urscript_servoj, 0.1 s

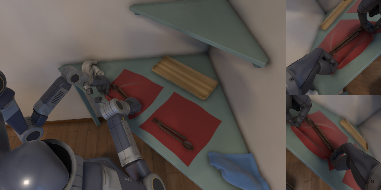R joints 40 37 -96 106 8 -77 53, 432 -35 14, 0 0 -100, 98 20 0, 0, tips 15 48 121, 22 53 124, 6 51 123, -10 43 56, -22 42 51. L joints 26 -1 -28 112 6 -75 -10, 438 157 15, 0 -1 -100, -98 22 0, 0, tips 14 -40 125, 23 -51 126, 3 -50 125, -10 -41 57, -21 -40 52. Torso joints 554. Base. Camera 158 -403 776, 42 42 -81, 66 -75 -5
servoj([0.7016, 0.6410, -1.6671, 1.8551, 0.1372, -1.3389, 0.9308]) # right
rq_move(255) # right
set_thumb([0.015, 0.048, 0.121]) # right
set_index([0.022, 0.053, 0.124]) # right
set_middle([0.006, 0.051, 0.123]) # right
set_ring([-0.010, 0.043, 0.056]) # right
set_little([-0.022, 0.042, 0.051]) # right
servoj([0.4536, -0.0113, -0.4973, 1.9533, 0.1109, -1.3025, -0.1721]) # left
rq_move(255) # left
set_thumb([0.014, -0.040, 0.125]) # left
set_index([0.023, -0.051, 0.126]) # left
set_middle([0.003, -0.050, 0.125]) # left
set_ring([-0.010, -0.041, 0.057]) # left
set_little([-0.021, -0.040, 0.052]) # left
set_torso([0.554])
set_base([0.000, 0.000, 0.0000])

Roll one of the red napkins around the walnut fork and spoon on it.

servoj([0.6865, 0.6507, -1.6432, 1.8484, 0.1631, -1.3493, 0.9211]) # right
rq_move(254) # right
set_thumb([0.018, 0.064, 0.112]) # right
set_index([0.021, 0.043, 0.119]) # right
set_middle([0.005, 0.043, 0.118]) # right
set_ring([-0.010, 0.044, 0.056]) # right
set_little([-0.021, 0.041, 0.052]) # right
servoj([0.4522, 0.0083, -0.4976, 1.9464, 0.1130, -1.3261, -0.1659]) # left
set_thumb([0.018, -0.071, 0.111]) # left
set_index([0.019, -0.035, 0.119]) # left
set_middle([0.005, -0.037, 0.118]) # left
set_ring([-0.010, -0.042, 0.056]) # left
set_base([0.000, 0.000, 0.0001])
